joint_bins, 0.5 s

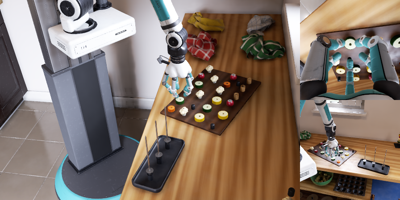R joints -30 38 120 0 22 -17, 441 217 892, 0 0 -100, 69 72 0, 47, tips 0 -31 146, 30 -10 147, 18 25 147, -19 26 146, -30 -10 147. Torso joints 780. Base. Camera 1431 -606 1797, -67 45 -59, 61 79 -8

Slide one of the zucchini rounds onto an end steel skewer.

128 150 121 128 113 128 61 128 132 128 124 130 128 125 125 128 131 125 128 132 130 128 128 128 128 128
